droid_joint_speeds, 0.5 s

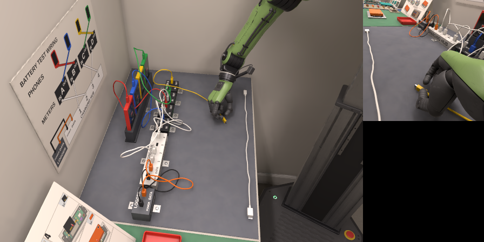R joints -49 42 59 41 71, 93 -459 13, 21 38 -90, 94 -32 9, 3, tips 17 34 107, 18 61 108, 6 43 74, -10 40 66. Torso joints 896. Base. Camera 838 -174 824, -58 -37 -73, -54 84 0

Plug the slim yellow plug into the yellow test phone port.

[-0.01, -0.01, 0.01, -0.01, 0.00, 1.00, 0.001, 0.005, -0.002, 0.001, -0.005, -0.002, 0.000, 0.000, 0.000, 0.000, 0.000, 0.000, 0.000, 0.000, 0.000, 0.000]
